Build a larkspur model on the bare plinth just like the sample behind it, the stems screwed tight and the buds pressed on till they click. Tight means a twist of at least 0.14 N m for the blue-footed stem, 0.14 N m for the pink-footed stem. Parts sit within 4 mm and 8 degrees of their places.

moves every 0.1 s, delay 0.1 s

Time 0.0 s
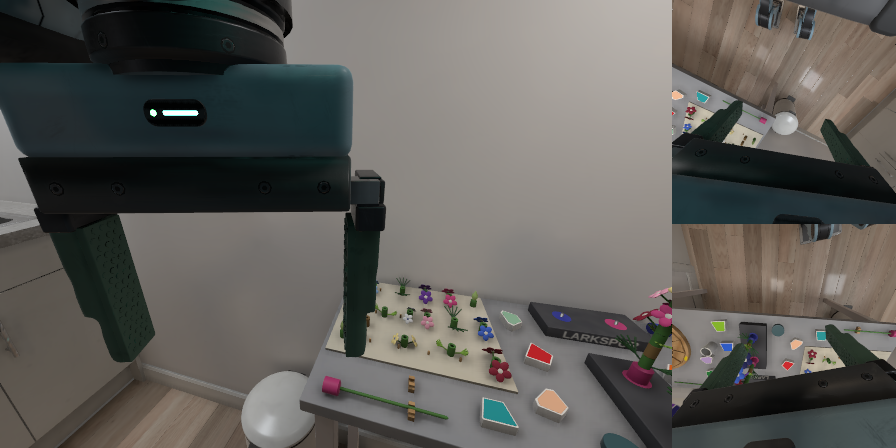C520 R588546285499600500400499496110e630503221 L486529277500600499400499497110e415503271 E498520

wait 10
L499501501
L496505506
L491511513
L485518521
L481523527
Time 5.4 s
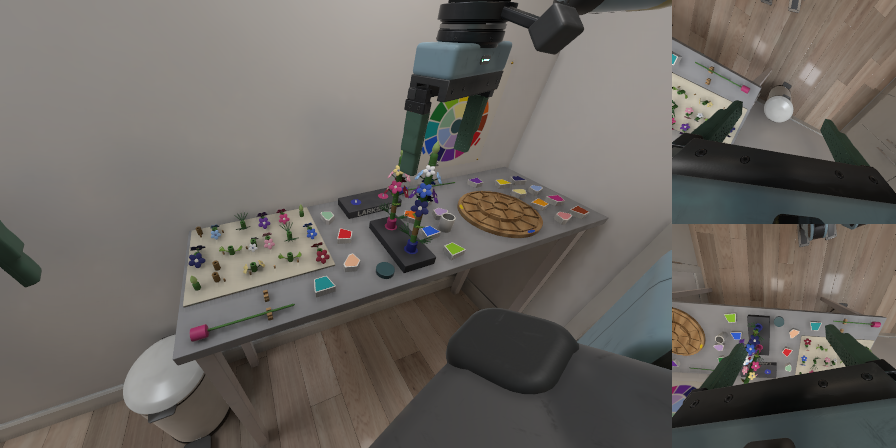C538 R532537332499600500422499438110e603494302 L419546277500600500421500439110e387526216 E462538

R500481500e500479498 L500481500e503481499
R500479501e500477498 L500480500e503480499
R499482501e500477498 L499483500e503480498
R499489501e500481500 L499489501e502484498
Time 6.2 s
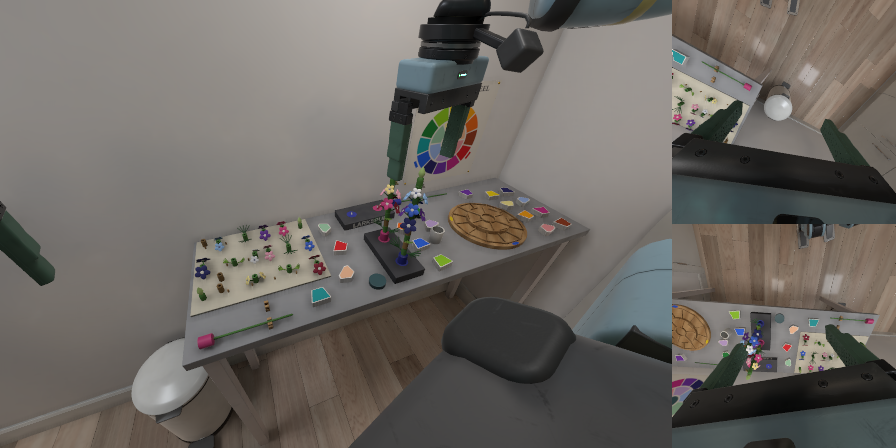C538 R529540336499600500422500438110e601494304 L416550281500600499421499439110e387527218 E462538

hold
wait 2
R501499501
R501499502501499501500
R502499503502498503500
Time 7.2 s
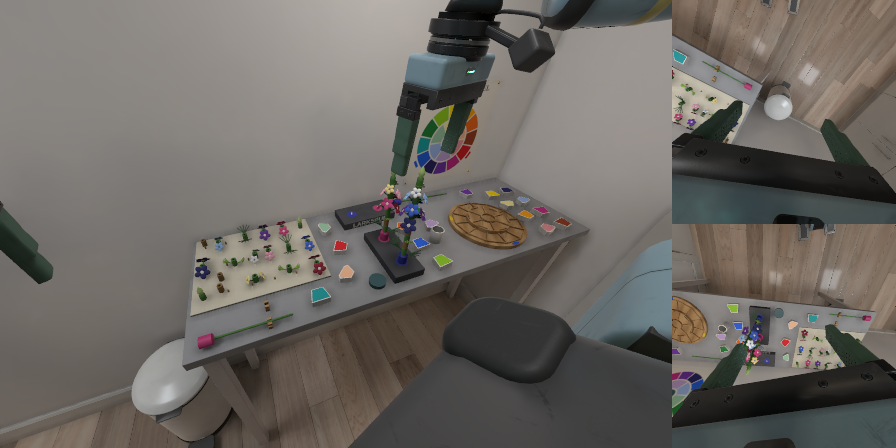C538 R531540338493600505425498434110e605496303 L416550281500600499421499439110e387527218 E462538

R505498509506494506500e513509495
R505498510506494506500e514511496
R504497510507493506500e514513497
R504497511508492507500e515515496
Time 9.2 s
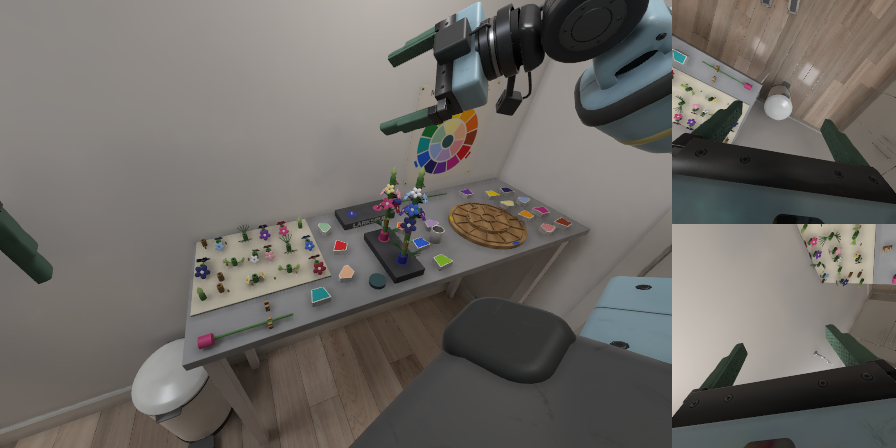C538 R515516358423534554488576436110e618541312 L416549281500600499421499439110e387527218 E462538

R477455502529496514500
R482456503522497518500
R484460500518495519500e492504509
R485462493517493518500
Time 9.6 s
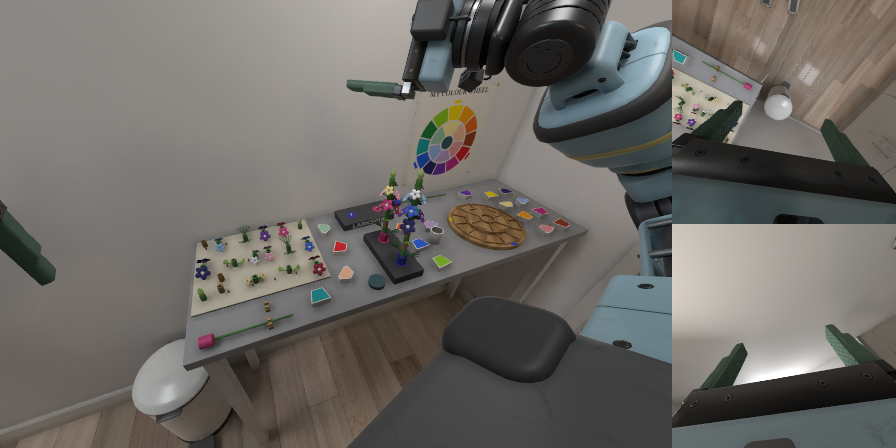C538 R505499358416493554473592470110e612548319 L416551281500600499421499439110e386528218 E462538

R485466485517491515500
R480472480517488513500e490497509
R473477478519485510500
R468481473524482507500e485485512
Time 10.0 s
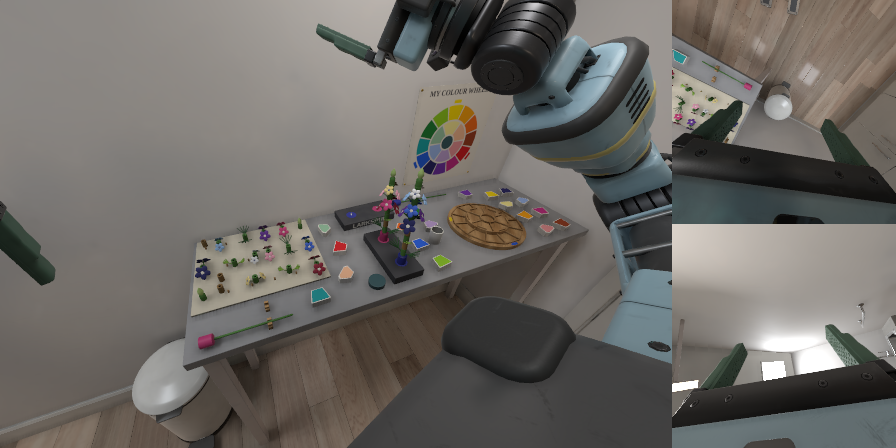C538 R497485352414464536458590489110e606548323 L416550281500600499421499439110e386528218 E462538

R465487471528483504500e480486514
R465492465533484502500e473489516
R467499463534486502500
R468507461535487500500
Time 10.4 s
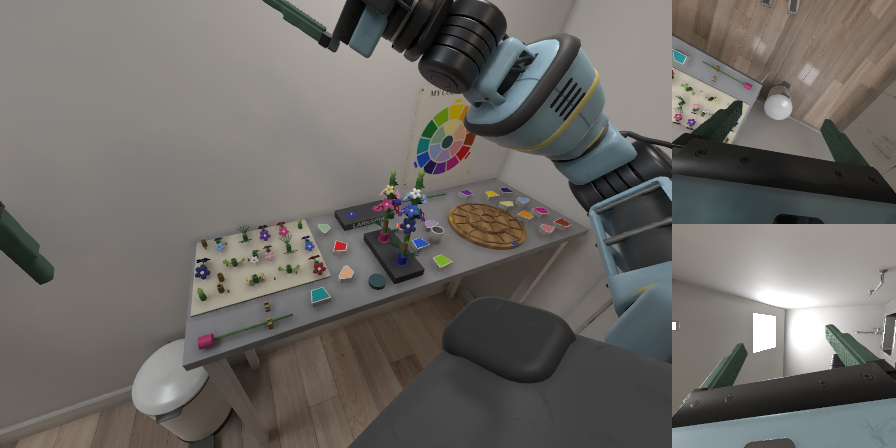C538 R485479340412452502452587512110e599543328 L416550281500600499421499439110e387527218 E462538

R471512460534487499500
R474519461534488497500
R476526463535489495500
R478531467534489494500
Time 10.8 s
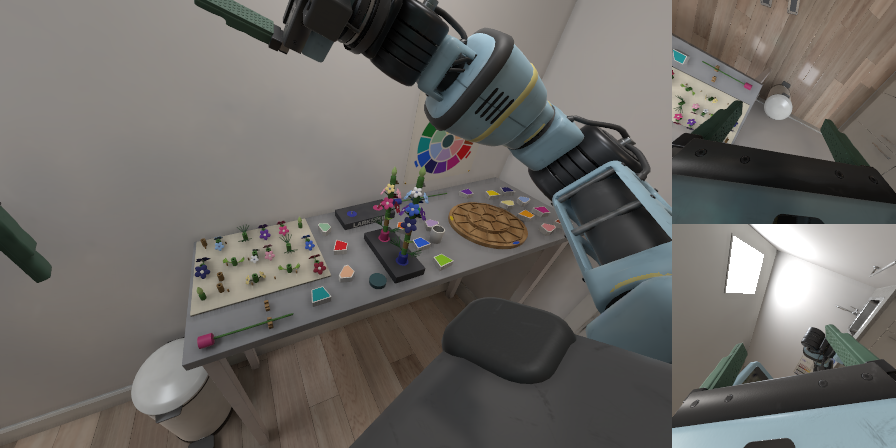C538 R472484323415463462448573545110e586540334 L416549281500600499421499439110e387527218 E462538

R480536472533489492500
R482540478532490491500
R486541484531491490500
R489541491530491489500
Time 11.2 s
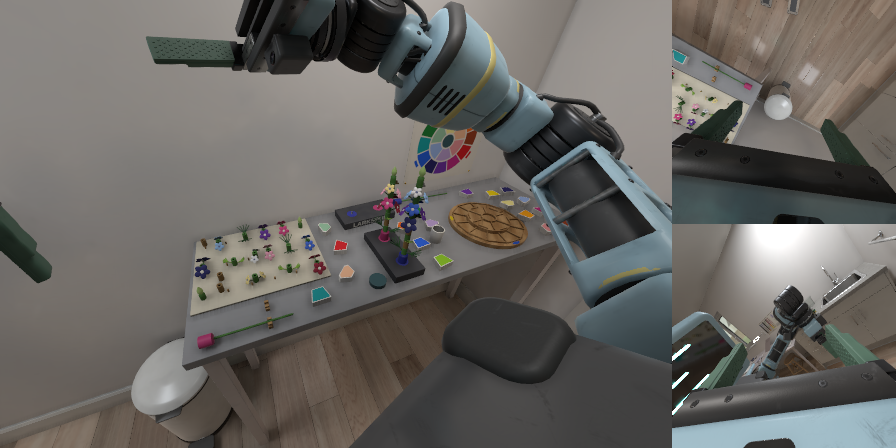C538 R462502309423503437445547569110e573532337 L416549281500600499421499439110e387527218 E462538

R492540497529492488500
R494539502527493488500
R497536506525494487500
R500532510523495487500e487480496
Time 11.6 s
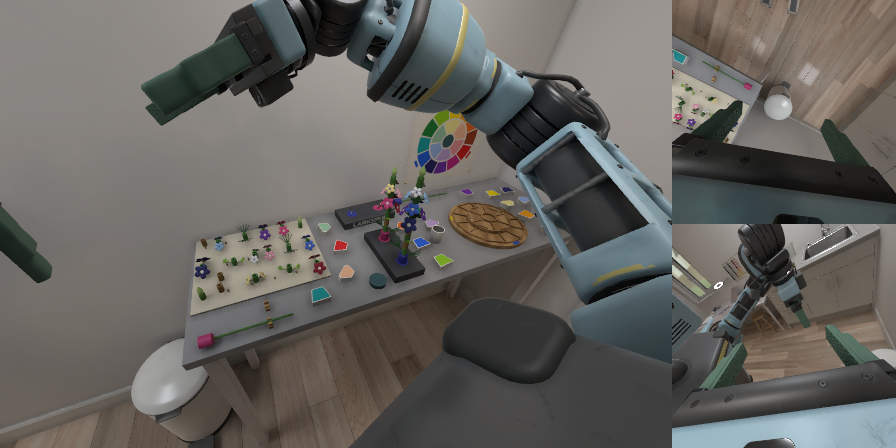C538 R459517308433538436442527577110e567527337 L416549281500600499421499439110e387527218 E462538

R502528513522495488500
R504524514520496488500
R504521515518497488500
R505516516516498489500
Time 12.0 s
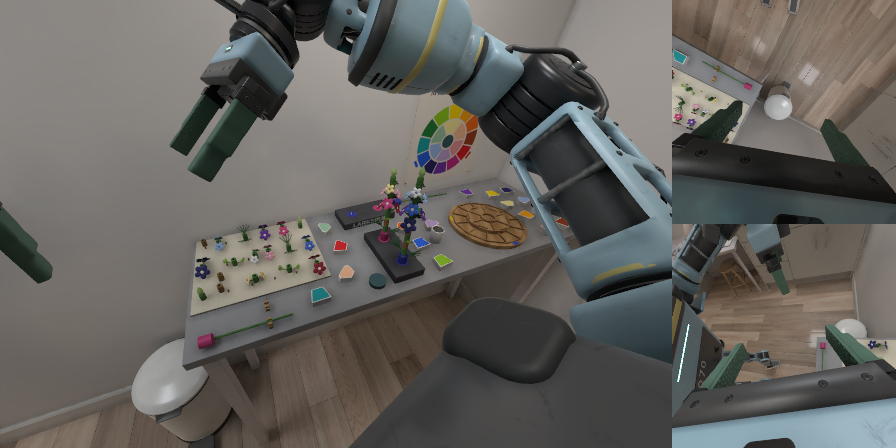C538 R460531314449571451440511579110e559518335 L416549281500600499421499439110e387527218 E462538

R506512515514498490500
R506510514512499492500
R505507513511499493500
R505506511509500494500
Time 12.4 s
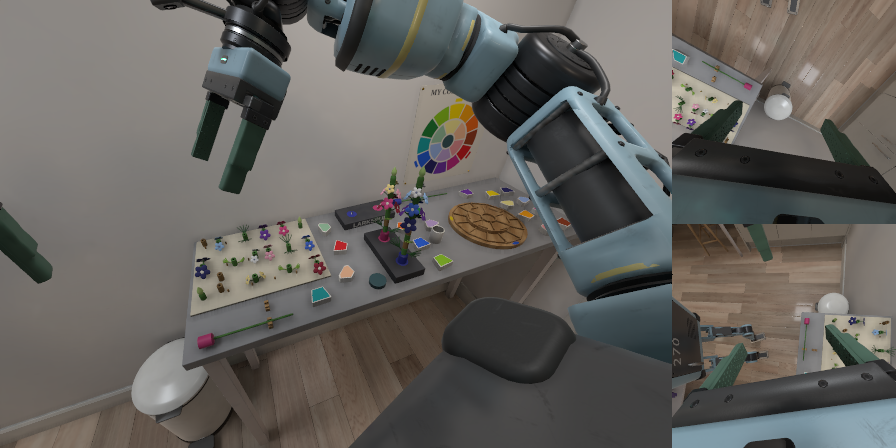C538 R462536321460585466439503579110e556514333 L416549281500600499421499439110e387527218 E462538

R503504508506500495500
R503502506504500496500
R502501504503500498500
hold
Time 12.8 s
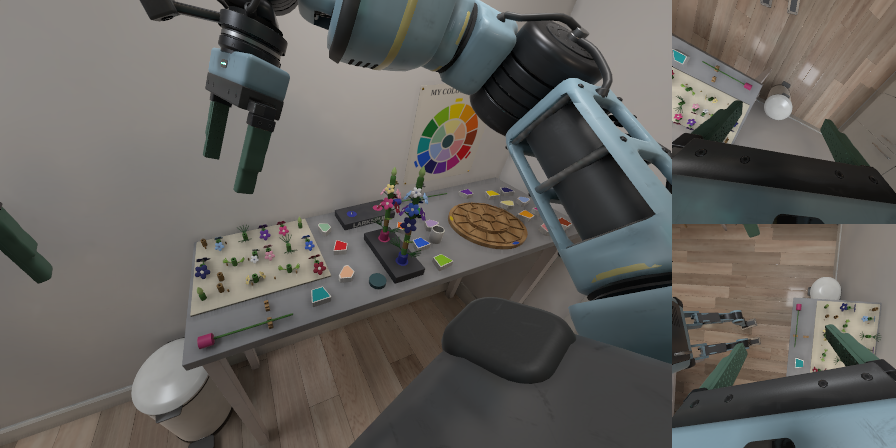C538 R464538324467590473439501579110e555513333 L416549281500600499421499439110e387527218 E462538

hold
hold
hold
B501498499
B502494497
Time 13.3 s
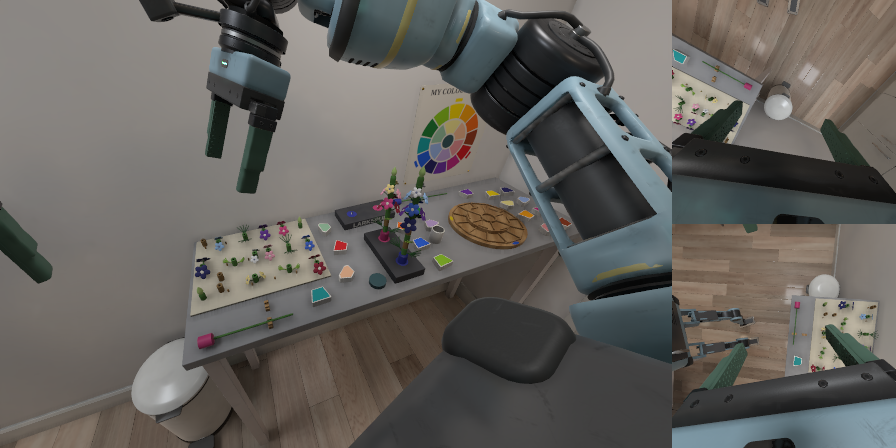C538 R464538324467591474439500579110e555513333 L416549281500600499421499439110e387527218 E462538

B503491494
B505488493
B506485491
B507481489
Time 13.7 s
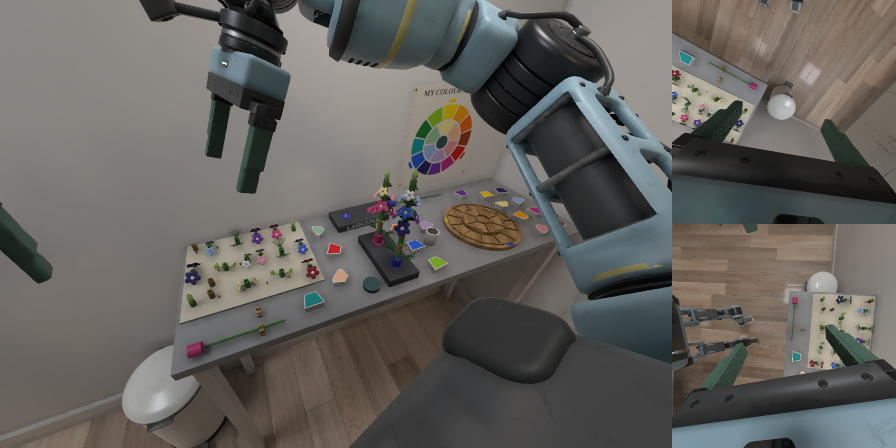C538 R464538324467591474439500579110e555513333 L416549281500600499421499439110e387527218 E462538

B507479488
B508476486
B510474485
B511471483
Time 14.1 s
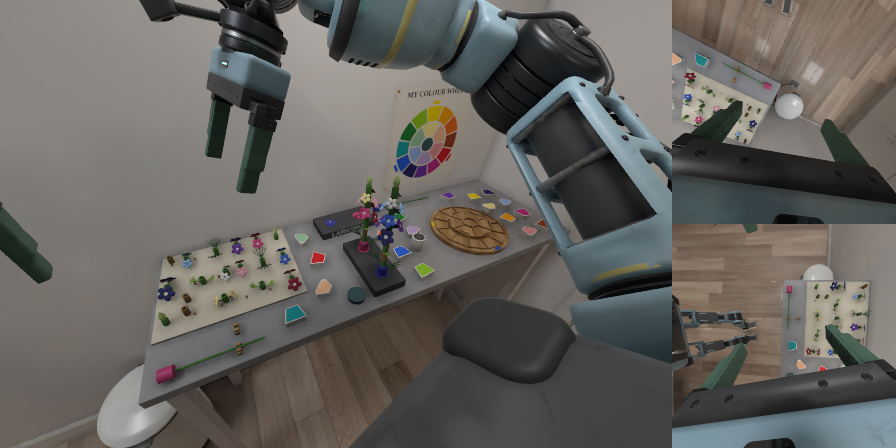C538 R464538324467591474439500579110e555513333 L416549281500600499421499439110e387527218 E462538

B511469482
B512467481
B512465480
R500500500 B513464479
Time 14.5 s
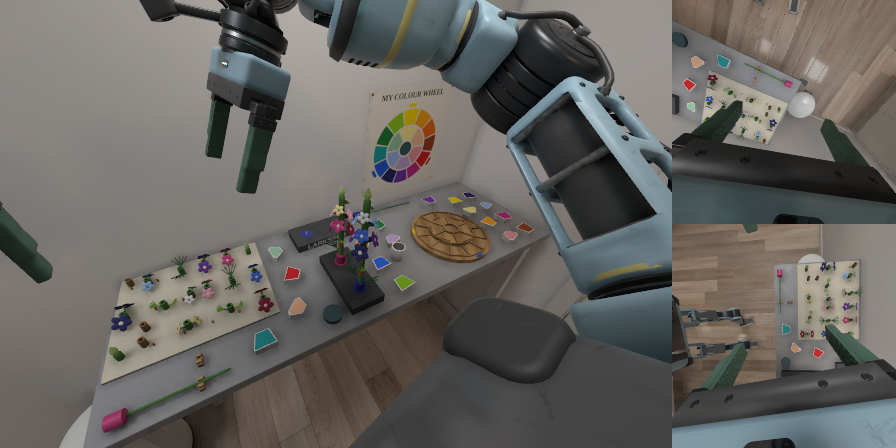C538 R464538324467591474439500579110e555513333 L416549281500600499421499439110e387527218 E462538

B513463478
B514462477
B514461477
B514461477
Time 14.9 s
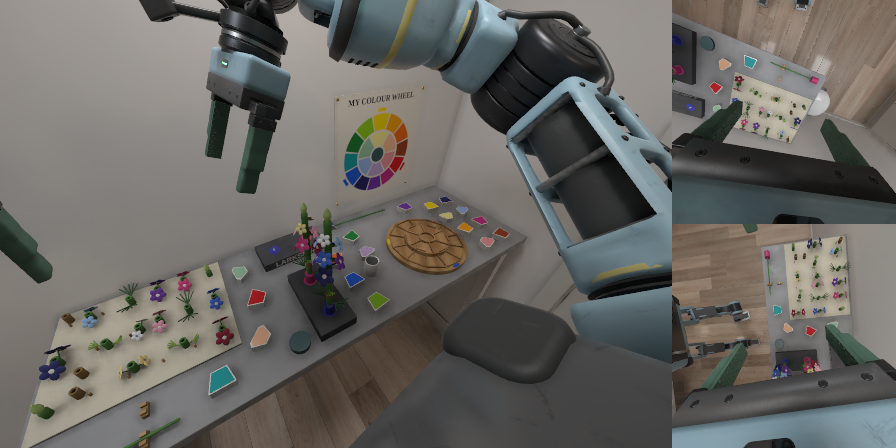C538 R464538324467591474439500579110e555513333 L416549281500600499421499439110e387527218 E462538

B514460477
B514460477
B514461477
B514462478
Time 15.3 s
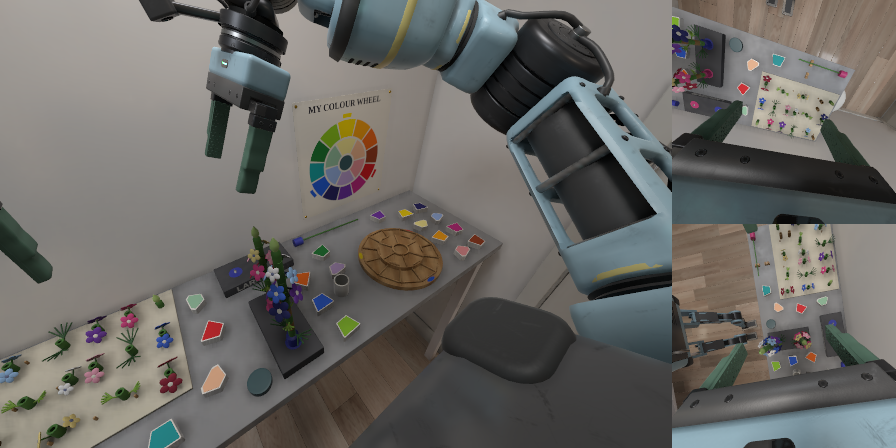C538 R464538324467591474439500579110e555513333 L416549281500600499421499439110e387527218 E462538

B513462478
B513463479
B512465480
B512467481
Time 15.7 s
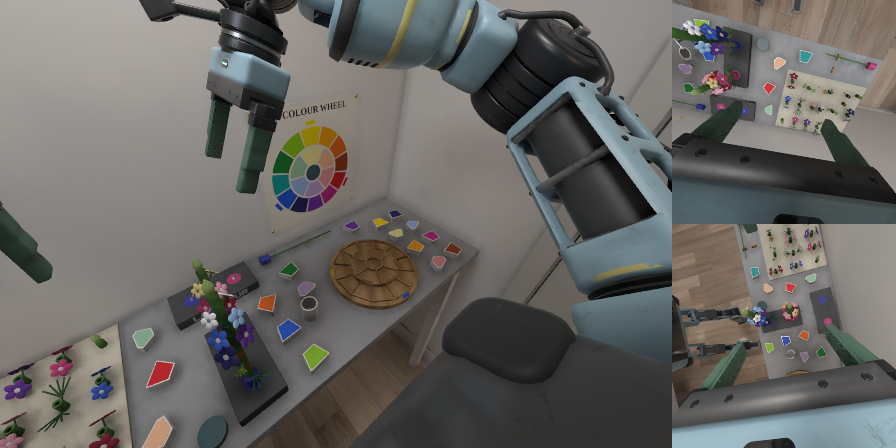C538 R464538324466591474439500579110e555513332 L416549281500600499421499439110e386527218 E462538

B511469481
B510471483
B510474484
B509476486
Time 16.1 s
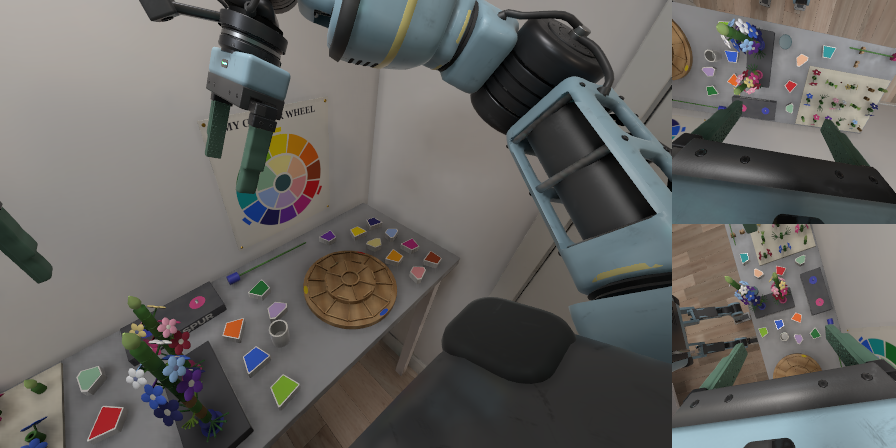C538 R464538324467591474439500579110e554513331 L416549281500600499421499439110e386527216 E462538

B508479488
B507481489
B506485491
B504488493
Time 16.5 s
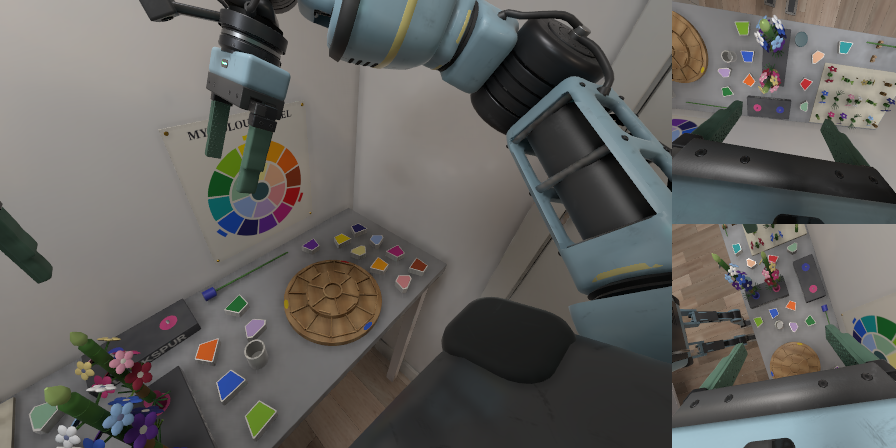C538 R464538324466591474439500579110e555513332 L416549281500600499421499439110e386527218 E462538

B503491495
B502494496
hold
hold
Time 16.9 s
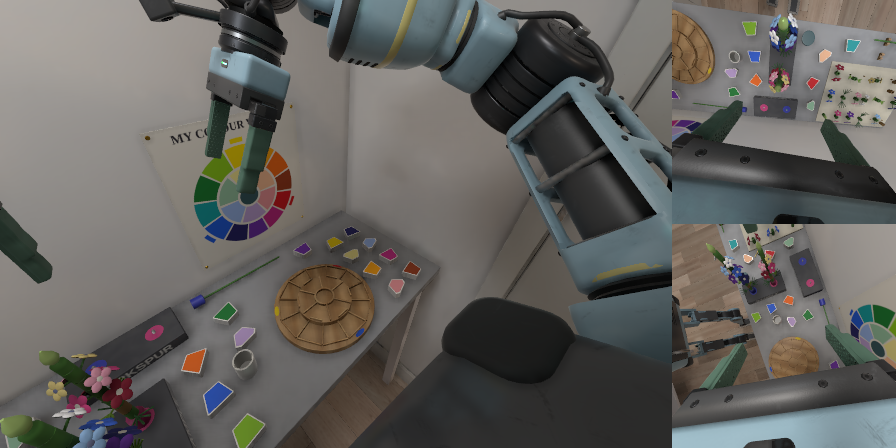C538 R464538324467591474439500579110e555513332 L416549281500600499421499439110e386527218 E462538

hold
E504500
E520501
E547502
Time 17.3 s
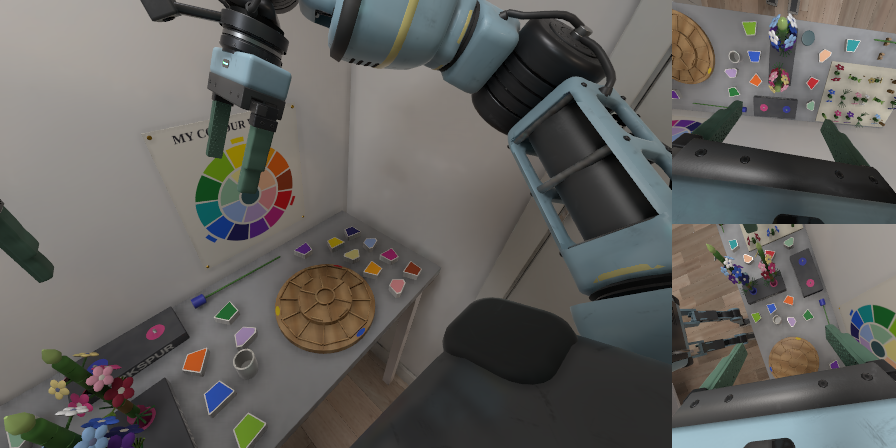C538 R466538325466591475440500580110e557513331 L417549282500600499420499440110e386527221 E463538

E579504
E609505
E634507
E650507
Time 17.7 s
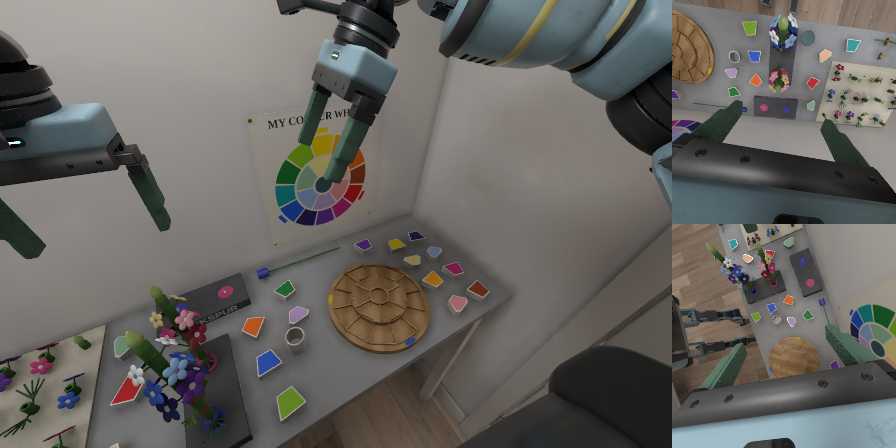C540 R508537330459591490477500597110e594512300 L446549311499600499403499477110e393527266 E487539

E657508
E654508
E642507
E621506
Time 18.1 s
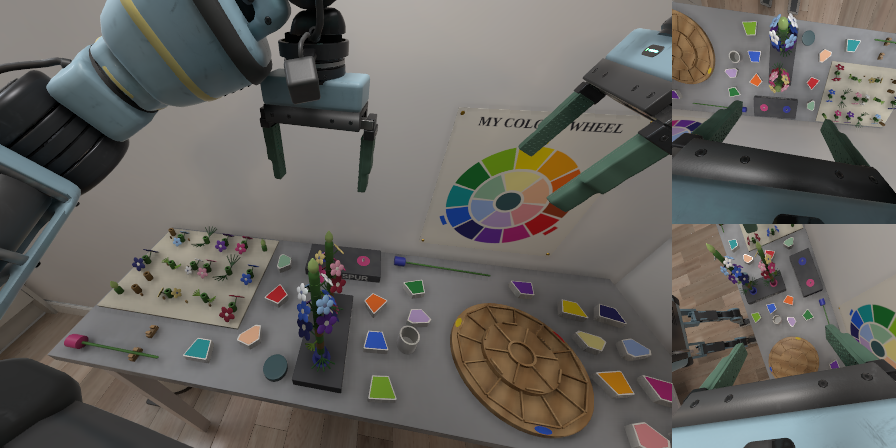C541 R563537308460591515535500594110e618512235 L501548327499600500406499535110e432526319 E521541

E593504
E559503
hold
hold
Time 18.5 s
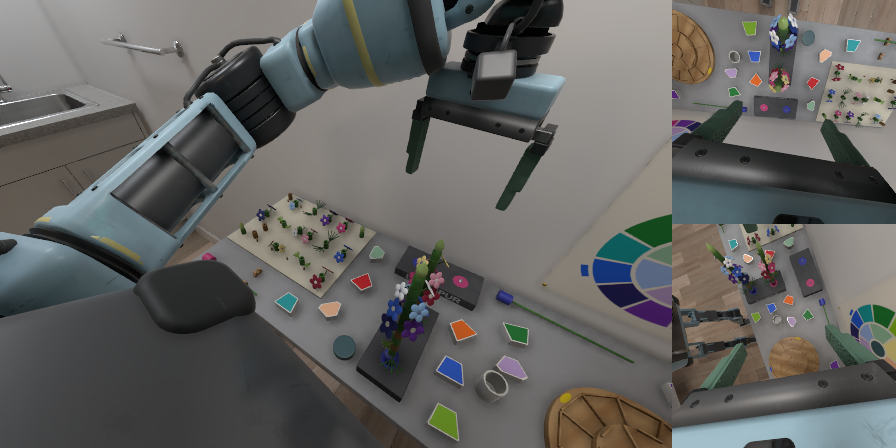C542 R589536277469591529569500572110e611511188 L539548318499600500428499569110e473526338 E544542

hold
hold
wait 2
L492505503501496500460e488499504
L482512507502492499460e474496508
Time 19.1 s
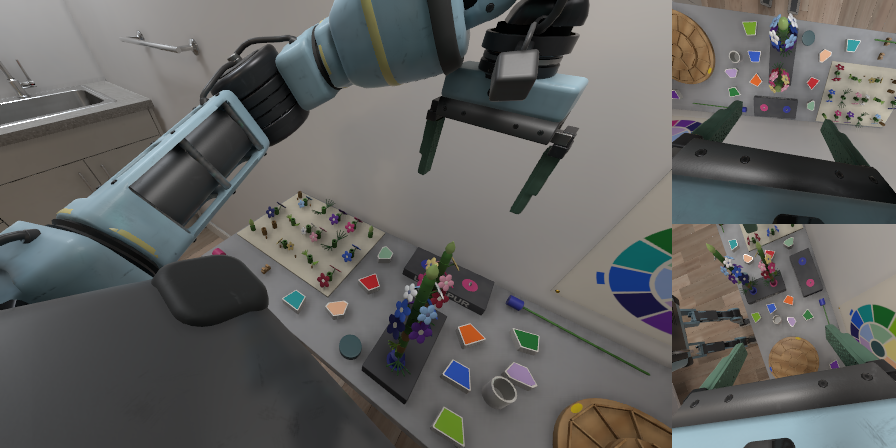C543 R590536276470591530570500571110e611511187 L540548318499600500428499570110e473525339 E544542

L471518511503489499460e459491510
L464521515504486498460e451486508
L459525516504483498464e446489506
L457527516504482498500e448500505
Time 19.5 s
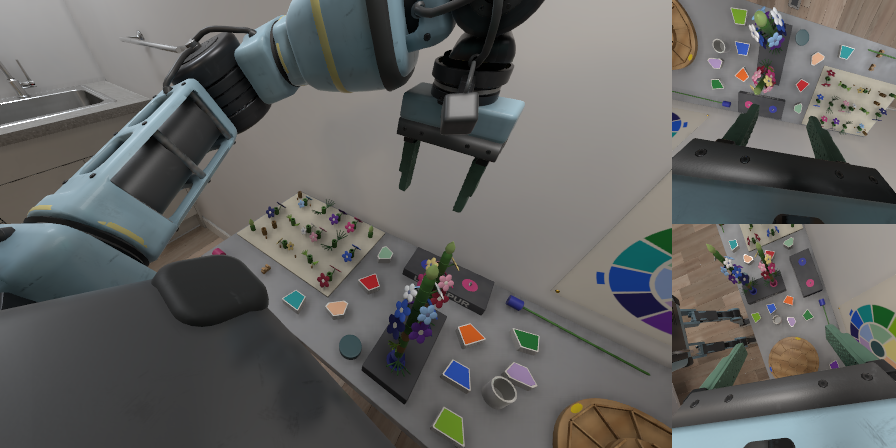C543 R590536276470591530570500571110e611511187 L529555322500600505418497558060e459522342 E544542

L457527516505482498500e451510504
L457527517505482498500e454516502
L457526517505483499500e454518500
L456526517505483499500e454517496
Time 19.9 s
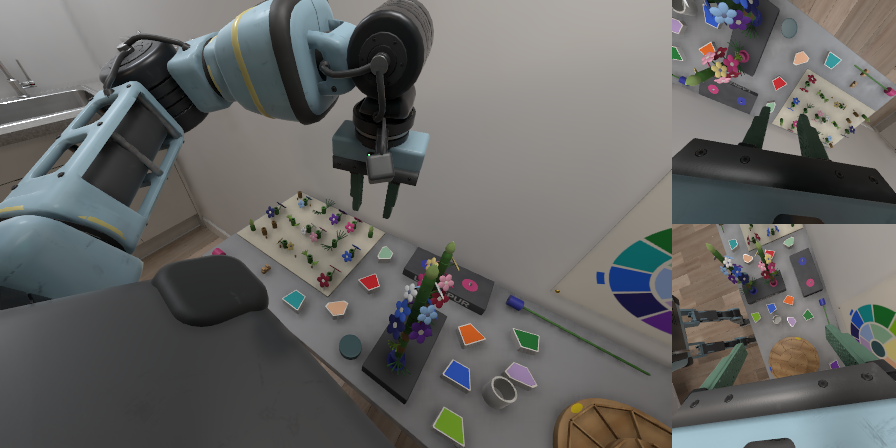C543 R590536276470591530570500571110e611511187 L508568330501599514405497530039e432527343 E544542

L457527516504482499500
L457527516504482498500
L456527517505482499500
L455527517505482500500
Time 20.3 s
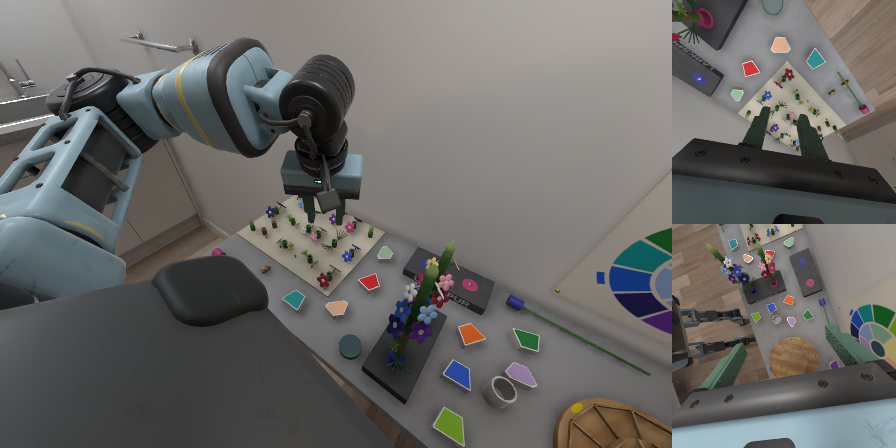C543 R590536276470591530570500571110e611511187 L489580337499598521400498504039e412535339 E544542

L455527516505482501500
L456527516505483502500
L455526516505483502500
L454526516505482503500
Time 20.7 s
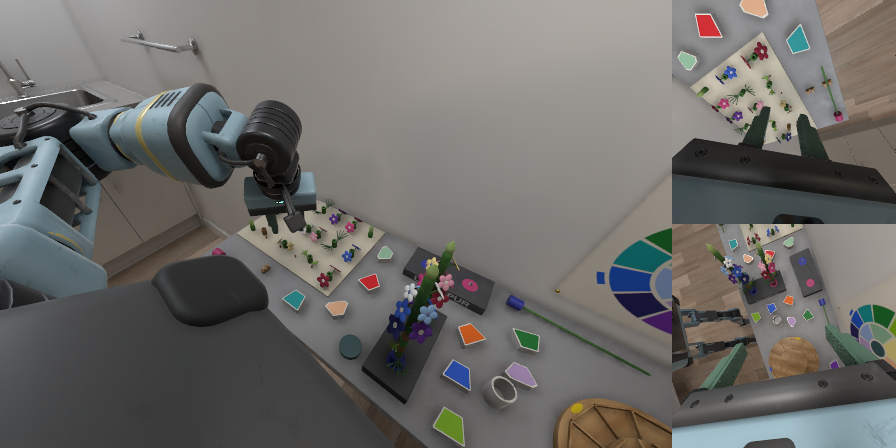C543 R590536276470591530570500571110e611511187 L469591344491596527403497477039e395543330 E544542

L454526516505482503500
L455526515505482503500
L456526515505482502500
L455527516505482502500
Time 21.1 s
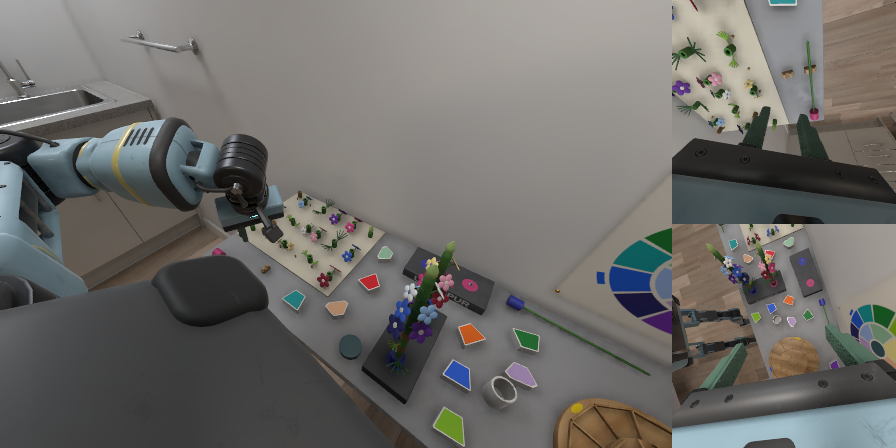C543 R590536276470591530570500571110e611511187 L449603351479593530413496451039e384546320 E544542

L455527516505482503500
Re500500499 L456526515505483503500e486504483
L460523513504485502500
L466520511504487502500
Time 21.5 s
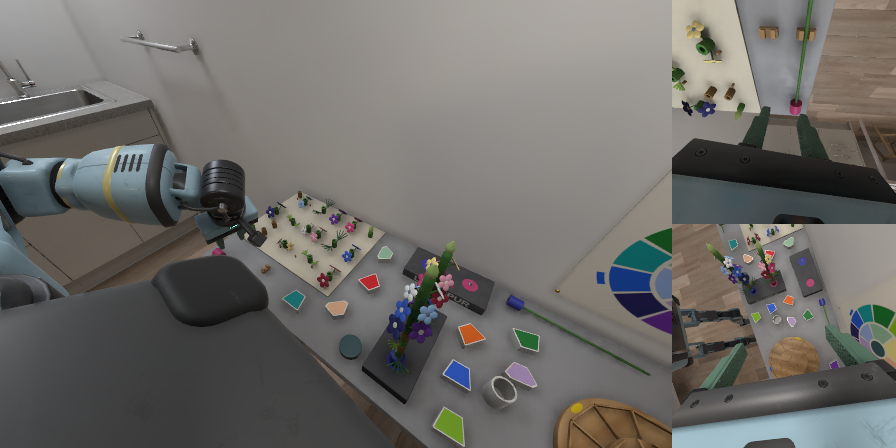C543 R590536276470591530570500571110e611511187 L430614357468590529429497430039e377547312 E544542

L474515508503490502500
L483509505502493501500
L492504502
hold
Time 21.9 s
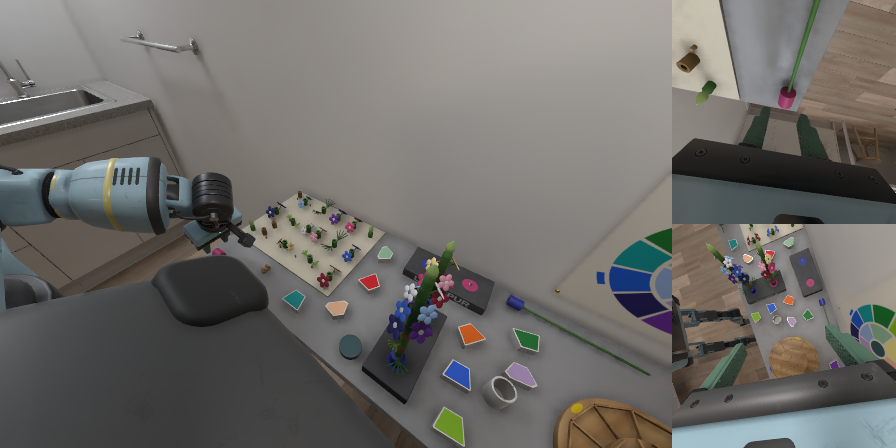C543 R590536276470591530570500571110e611511187 L420620360462588528439499421039e376547310 E544542

L500500500500500500500
hold
L501502500
L501508500
L501516501
